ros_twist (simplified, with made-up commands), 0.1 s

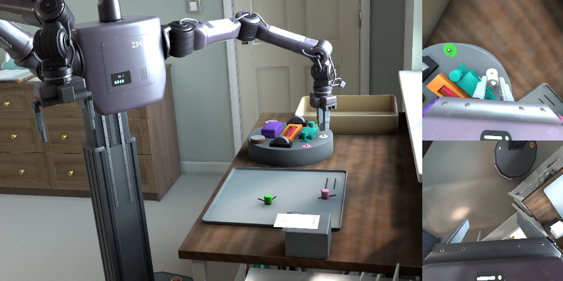R 399 -314 400, 0 0 -100, 0 100 0, 110. L 255 713 117, 0 0 -100, 97 -23 0, 26. Base. Camera 1628 -737 778, -78 53 -33, 58 81 -9

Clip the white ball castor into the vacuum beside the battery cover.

right_twist: {linear: {x: 0.000, y: 0.000, z: 0.000}, angular: {x: 0.00, y: 0.00, z: 0.00}}
right_gripper: {position: 0.110}
left_twist: {linear: {x: -0.002, y: 0.003, z: -0.023}, angular: {x: 0.00, y: 0.00, z: 0.00}}
left_gripper: {position: 0.000}
cmd_vel: {linear: {x: 0.000, y: 0.000}, angular: {z: 0.00}}
